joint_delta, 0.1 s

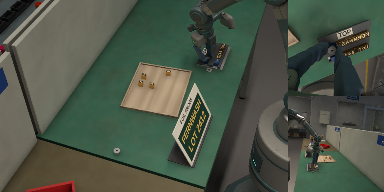R joints 45 23 112 -18 50 -159, 330 -378 49, -20 -13 -97, -79 -57 24, 22. Torso joints 39. Base. Camera 547 1064 1225, 3 -71 -70, -100 -2 -3

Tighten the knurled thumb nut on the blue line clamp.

R504508489515518574493
